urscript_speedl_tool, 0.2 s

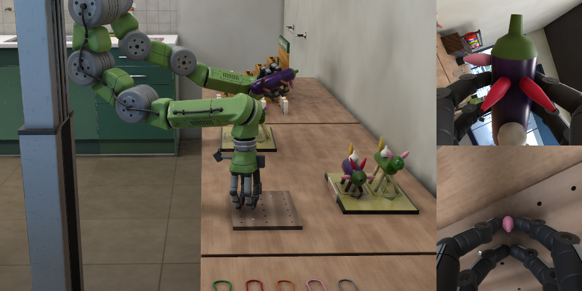R 75 610 1577, 3 100 -1, 39 0 92, 9, tips 19 -14 147, 18 12 147, -18 7 147, -18 -7 147. L 195 360 2039, 22 -28 -94, -37 -91 19, 39, tips 18 30 147, 18 -24 145, -18 -27 145, -18 32 147. Base. Camera 646, 0 27 96, 100 0 0

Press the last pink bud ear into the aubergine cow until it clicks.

speedl(in_tool([0.000, 0.016, -0.103, 0.00, 0.00, 0.00]), a=5) # right
rq_move(255) # right
set_thumb([0.000, 0.036, -0.015]) # right
set_index([0.000, -0.051, -0.022]) # right
set_middle([0.000, -0.054, -0.026]) # right
set_ring([0.000, 0.049, -0.025]) # right
speedl(in_tool([0.000, 0.000, 0.000, 0.00, 0.00, 0.00]), a=5) # left
rq_move(207) # left
set_thumb([0.000, 0.000, 0.000]) # left
set_index([0.000, 0.000, 0.000]) # left
set_middle([0.000, 0.000, 0.000]) # left
set_ring([0.000, 0.000, 0.000]) # left
set_base([0.000, 0.000, 0.00])
